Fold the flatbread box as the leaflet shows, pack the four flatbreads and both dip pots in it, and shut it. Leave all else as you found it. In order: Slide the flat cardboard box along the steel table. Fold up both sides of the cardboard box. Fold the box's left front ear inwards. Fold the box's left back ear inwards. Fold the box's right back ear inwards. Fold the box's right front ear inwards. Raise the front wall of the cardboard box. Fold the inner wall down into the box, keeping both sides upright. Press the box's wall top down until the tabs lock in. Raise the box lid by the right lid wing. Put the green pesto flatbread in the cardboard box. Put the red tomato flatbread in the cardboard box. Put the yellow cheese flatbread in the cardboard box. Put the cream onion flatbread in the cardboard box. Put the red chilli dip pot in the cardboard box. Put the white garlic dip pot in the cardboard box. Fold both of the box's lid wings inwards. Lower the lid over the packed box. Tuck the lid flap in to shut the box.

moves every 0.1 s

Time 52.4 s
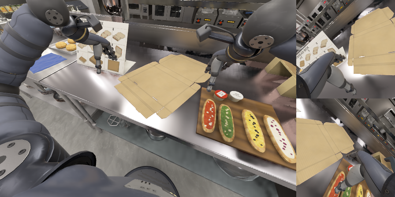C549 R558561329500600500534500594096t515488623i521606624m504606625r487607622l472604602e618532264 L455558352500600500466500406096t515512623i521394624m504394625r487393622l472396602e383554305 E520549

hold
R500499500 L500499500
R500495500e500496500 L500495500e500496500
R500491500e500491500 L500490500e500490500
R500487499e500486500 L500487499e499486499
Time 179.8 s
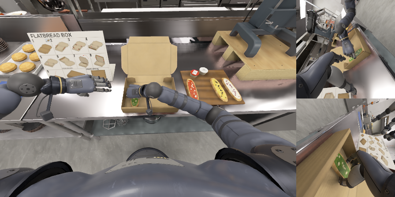C557 R479631341498583556400499498035t513513624i515580625m506545563r490543556l478541551e577609295 L439599323507589545403517481096t515512623i521399626m504394626r487393621l472396602e362565238 E496557

Rt500498500i500503500
Rt500497500i500504500
Rt500495500i500505500m500500501r500499501l500500501
Rt501494500i500507500m500499505r500498504
Rt502496500i501506500m500498507r500499503l501498505
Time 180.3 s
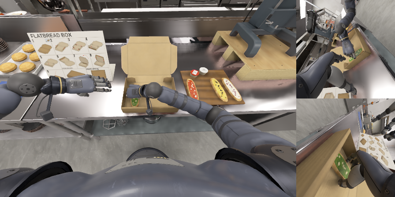C557 R479631341498583556400499498044t513507624i514587625m506544565r490542557l478541552e577608295 L439599323507589545403517481096t515512623i521399626m504394626r487393621l472396602e362565238 E496557

Ri501503500m500499507r500499506l500499503
Ri501500500m500500506l501497504
Rt502499500i500499500r500500504l501498503
R500501500m500500503r500500502l501499503
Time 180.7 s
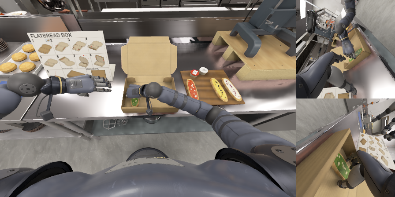C557 R479631341498583556400499498046t514505624i515590625m506543572r490541563l478539556e577608295 L439599323507589545403517481096t515512623i521399626m504394626r487393621l472396602e362565238 E496557

R501500500t502499500i500499500r500500502
R501495500m500500501
R500487501r500499501l500501501
R500479501r500499501
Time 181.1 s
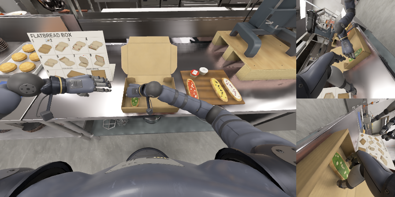C557 R479628341499583556400499498046t516505624i515589625m506543574r490541565l479539559e577608296 L439599323507589545403517481096t515512623i521399626m504394626r487393621l472396602e362565238 E496557

R501475501t499500500
R504474503
R509475504
R520482504
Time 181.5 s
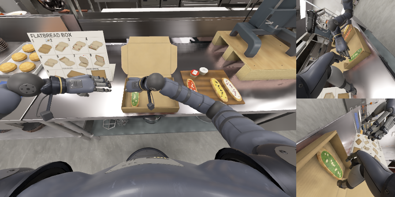C557 R481617342498583556400499498046t515505624i515589625m506543574r490540566l479539559e578603300 L439599323507589545403518481096t515512623i521399626m504394626r487393621l472396602e362565238 E496557

R532491503
R544495504
R553496504
R559497504
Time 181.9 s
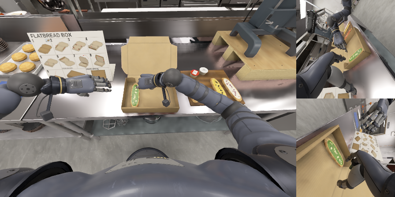C557 R499614344498583556400499498046t515505624i515589625m506543574r490540566l479539559e595598295 L439599323508589545403518481096t515512623i521399626m504394626r487393621l472396602e362565238 E496557

R562497505
R562498505
R562499505
R562500505
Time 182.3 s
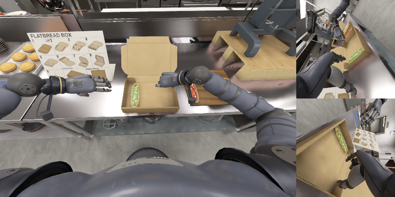C557 R526613346498583556400499498046t515505624i515589625m506543574r490540566l479539559e617587281 L439599323508589545403518481096t515512623i521399626m504394626r487393621l472396602e362565238 E496557

R562501505
R563502505
R561502505
R557503505
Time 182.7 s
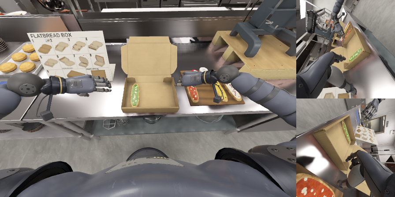C557 R551614348498583556400499498046t515505624i515589625m506543574r490540566l479539559e631572265 L439599323508589545403518481096t515512623i521399626m504394626r487393621l472396602e362565238 E496557

R550505504
R539507503
R527507502
R513504501500501499500
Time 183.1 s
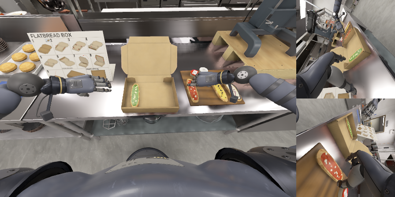C557 R572616350498583556400499498046t515505624i515589625m506543574r490540566l479539559e635564258 L439599323507589545403517481096t515512623i521399626m504394626r487393621l472396602e362565238 E496557

R504501500
R500500500500500500500
hold
hold
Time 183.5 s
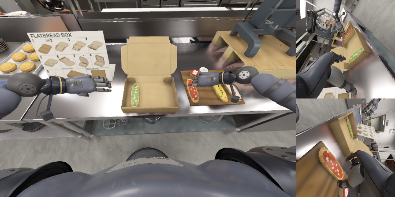C557 R573616350499583556400499499046t515505624i515589625m506543574r490540566l479539559e635563258 L439599323507589545403517481096t515512623i521399626m504394626r487393621l472396602e362565238 E496557

R498508499
R496515499500501500500
R496519500
R497519501500501500500
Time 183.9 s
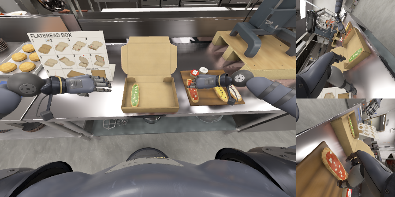C557 R572622350499583556400499500046t515505624i515589625m506543574r490540566l479539559e635566258 L439599323507589545403517481096t515512623i521399626m504394626r487393621l472396602e362565238 E496557

R498518500
R500514499
R500510499
R500507500
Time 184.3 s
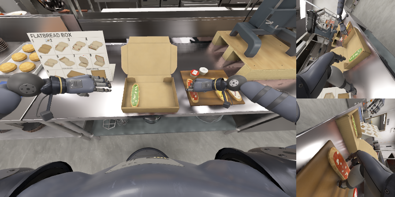C557 R571628350500583556400499500046t515505624i515589625m506543574r490540566l479539559e634569259 L439599323507589545403517481096t515512623i521399626m504394626r487393621l472396602e362565238 E496557

hold
hold
Rt503501500
hold
Rt503505500i500495500
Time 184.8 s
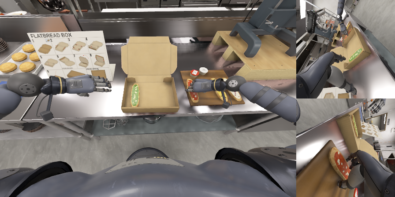C557 R571629350500583556400500501046t513505624i515589625m506543574r490540566l479539559e634569259 L439599323507589545403517481096t515512623i521399626m504394626r487393621l472396602e362565238 E496557

Rt502506500
Ri500495500
Rt502506501i500495500
R499501500t502506501i500495500
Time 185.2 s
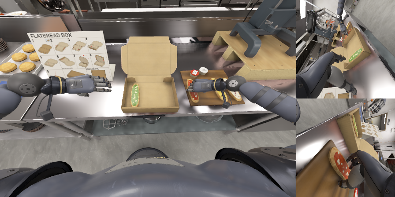C557 R572629350500583556400500501041t513507624i515583625m506543574r490540566l479539559e634569259 L439599323507589545403517481096t515512623i521399626m504394626r487393621l472396602e362565238 E496557

Ri500495500
Rt502504500i499500500
Ri500501500
Rt502504500i500501500
Rt502504500
Rt502505500
Rt503505500
hold
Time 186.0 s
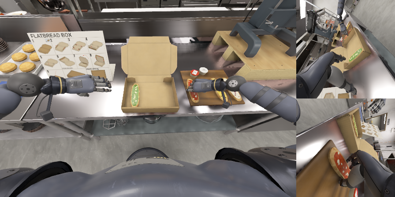C557 R571629350500583556400500501037t512511624i515583625m506543574r490540566l479539559e634569259 L439599323507589545403517481096t515512623i521399626m504394626r487393621l472396602e362565238 E496557

Rt503505500
hold
Rt502502500i500498500
Rt503506500i501493500m500500499r500500499l500500499
Rt503510499i501489499m500500497r500500497l501500497
hold
Rt503511499i501489499m500500497r500500497l501501497
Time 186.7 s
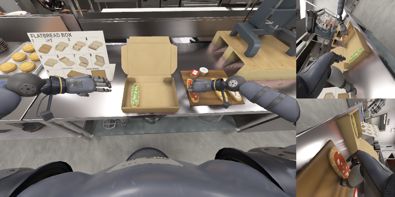C557 R571629350500583556400500500034t513513624i515581625m506543571r490540563l479540556e634569259 L439599323507589545403518481096t515512623i521399626m504394626r487393621l472396602e362565238 E496557

Rm500500497r500500497
Rm500500497l500500498
Rm500500497r500500497l500500498
hold
R501497500m500500497r500501497l500501498
R501493500
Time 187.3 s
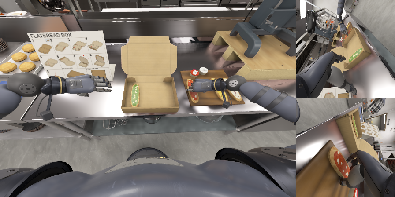C557 R571628350500583556400500500034t514514624i515581625m506543566r490540558l479541553e634569259 L439599323507589545403517481096t515512623i521399626m504394626r487393621l472396602e362565238 E496557

R500486500m500500497l500501498
R499482499t500510499r500501499
R495480499
R488479498m500501499r499501499l500501499
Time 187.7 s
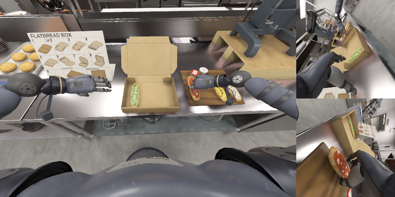C557 R570620349500583556400499500034t514514624i515581625m506543564r490541557l478541551e634566259 L439599323507589545403517481096t515512623i521399626m504394626r487393621l472396602e362565238 E496557

R474481496
R460484494
R449488492500499500500t500510499m500501499r500502499
R442492491
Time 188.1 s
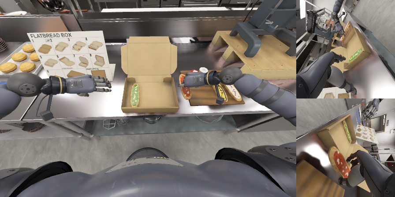C557 R554614347500583556400500500034t514514624i515581625m506545563r490542556l478542551e632572264 L439599323507589545403517481096t515512623i521399626m504394626r487393621l472396602e362565238 E496557

R440497490500499500500
R442503490
R451514492
R462524494
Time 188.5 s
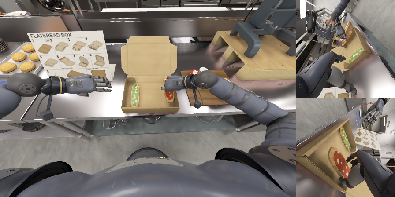C557 R528618343499583556400500499034t514514624i515581625m506545563r490543556l478542551e620587277 L439599323507589545403517481096t515512623i521399626m504394626r487393621l472396602e362565238 E496557

R477527495
R491525497
R499521499t499510499i501489499
R500517499
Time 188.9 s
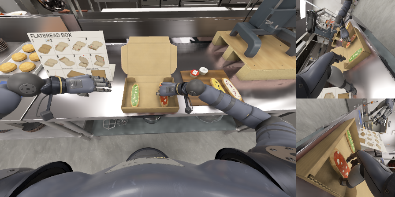C557 R523628342499583556400500499034t513514624i515581625m506545563r490543556l478542551e615594277 L439599323507589545403517481096t515512623i521399626m504394626r487393621l472396602e362565238 E496557

R500512500
R500507500
R500504500
hold
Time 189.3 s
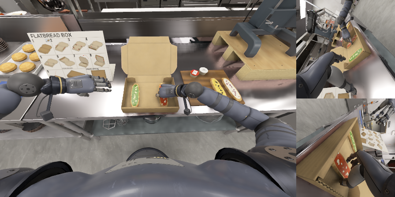C557 R523631342499583556400499499034t512513624i515580625m506545563r490543556l478542551e615595276 L439599323507589545403517481096t515512623i521399626m504394626r487393621l472396602e362565238 E496557

hold
hold
Rt501505500i501495500
Rt500501500i500500501
Rt500499500i500502500
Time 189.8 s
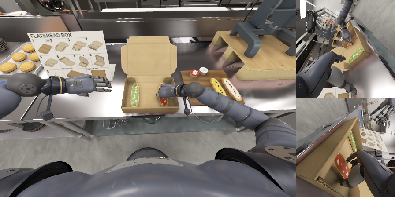C557 R523631342498583556400499499036t513512624i515581626m506545563r490543556l478542551e615595276 L439599323507589545403517481096t515512623i521399626m504394626r487393621l472396602e362565238 E496557

Rt500498500i500503500
Rt500497500i500504500
Rt501493500i501508500m500499503r500499502l500499501
Ri501509500m500499506r500496504l501497503
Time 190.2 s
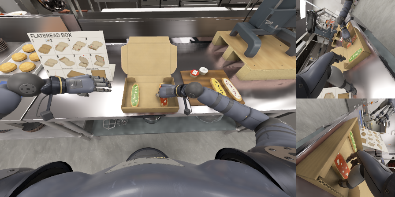C557 R523631342499583556400499499041t513509624i514584625m506545563r490543556l478542551e615595276 L439599323507589545403517481096t515512623i521399626m504394626r487393621l472396602e362565238 E496557

Rt502496500i501508499r500499505l500498504
Rm500500506r500499503l501499506
Ri501503500m500500506r500501505l501499505
R500500500499500499500t502500500
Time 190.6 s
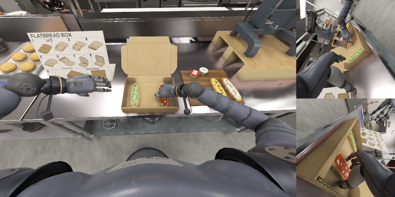C557 R523631342499583556400499499048t513505624i515591625m506544571r490541562l479539557e615595276 L439599323507589545403517481096t515512623i521399626m504394626r487393621l472396602e362565238 E496557

R500500500499500497500t503500501l500500502
R498498500500500490500t501500500i501500500r500500502
R496496500499499481500l500500501
R495495500499500477500i501498501r500499501
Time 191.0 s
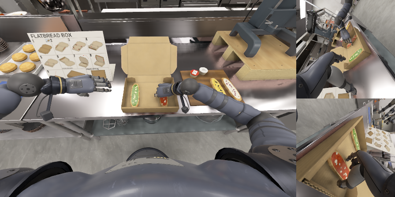C557 R523629342514582555402518498048t515505624i514592625m506544574r490541565l478539559e610596282 L439599323507589545403517481096t515512623i521399626m504394626r487393621l472396602e362565239 E496557

R495496500499500479500i502497501r500499501
R500498500499500486500
R508501501499501493500
R515502501i503497500
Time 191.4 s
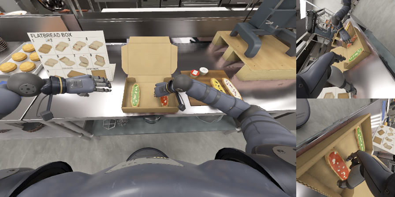C557 R524627342527579555406533499048t515505624i514592625m506544574r490540566l479539559e604596290 L439599323508589545403518481096t515512623i521399626m504394626r487393621l472396602e362565238 E496557

R519503501i503496501
R517503501i503496501
R512502500i503496501
R506498500i503495501
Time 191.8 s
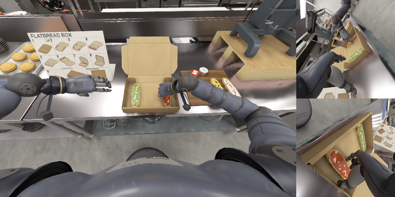C557 R529627342527579555406533499047t515505624i515590625m506544574r490540566l479539559e609593287 L439599323507589545403518481096t515512623i521399626m504394626r487393621l472396602e362565238 E496557

R502492501
R499485501i500498500
R499480500i498501499
R502476500i498502499
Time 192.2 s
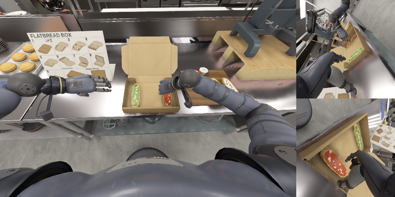C557 R529620342528579554406534499046t515505624i516587626m506544574r490540566l479539559e608591289 L439599323507589545403517481096t515512623i521399626m504394626r487393621l472396602e362565238 E496557

R507473500
R517477501
R528488503500499501500
R540497504500499503500
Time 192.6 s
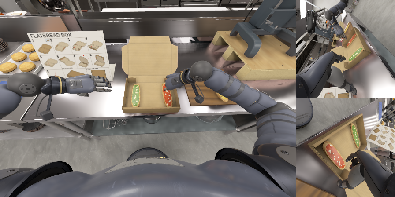C557 R538612343527579555406533498046t515505624i515588625m506544574r490540566l479539559e614585287 L439599323508589545403518481096t515512623i521399626m504394626r487393621l472396602e362565238 E496557

R551499505500499504500
R559500506500499506500
R564500506500498509500
R567500507500498511500
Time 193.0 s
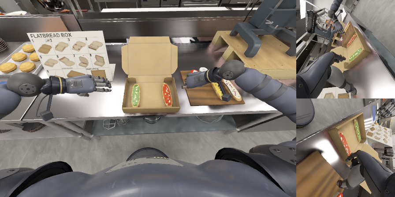C557 R564612345516582555403523496046t515505624i515588625m506544574r490540566l479539559e631571267 L439599323508589545403518481096t515512623i521399626m504394626r487393621l472396602e362565238 E496557

R567500507500498512500
R567501507500498512500
R567502508500498511500
R564503508501498509500
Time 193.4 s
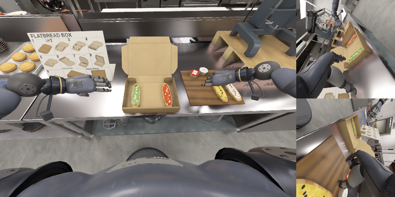C557 R594613349501583555400506493046t515505624i515588625m506544574r490540566l479539559e637554253 L439599323508589545403518481096t515512623i521399626m504394626r487393621l472396602e362565238 E496557

R558504507501499507500
R549506505500499504500
R538508504500499502500
R524507503
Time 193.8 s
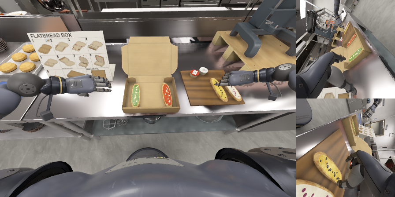C557 R614616351495583556400499492046t515505624i515588625m506544574r490540566l479539559e637555253 L439599323507589545403517481096t515512623i521399626m504394626r487393621l472396602e362565238 E496557

hold
R501500500
hold
hold
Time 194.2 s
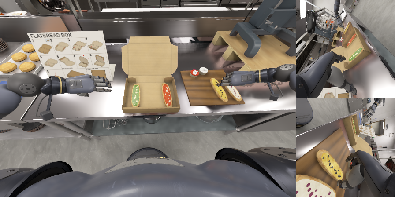C557 R615616351495583556400500492046t515505624i515588625m506544574r490540566l479539559e637556254 L439599323507589545403517481096t515512623i521399626m504394626r487393621l472396602e362565238 E496557

R500508500
R500516501
R500520501
R501519501
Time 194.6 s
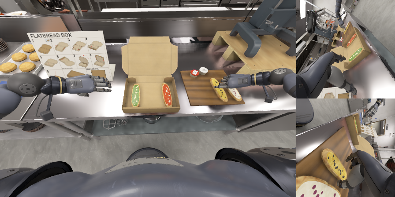C557 R615622351495583556400500492046t515505624i515588625m506544574r490540566l479539559e636559255 L439599323507589545403517481096t515512623i521399626m504394626r487393621l472396602e362565238 E496557

R500517500
R500514499
R500510499
R500507500
